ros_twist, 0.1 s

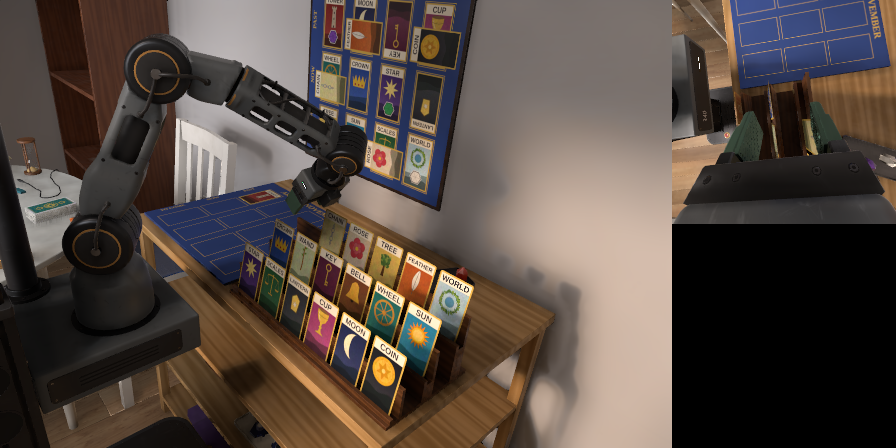R 441 -99 230, 5 65 -76, 100 0 6, 60. Base. Camera -162 -832 635, 62 65 -44, 75 -66 6

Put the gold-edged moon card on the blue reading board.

twist: {linear: {x: -0.107, y: -0.267, z: -0.027}, angular: {x: 0.01, y: 0.06, z: 0.03}}
gripper: {position: 0.060}
cmd_vel: {linear: {x: 0.000, y: 0.000}, angular: {z: 0.00}}
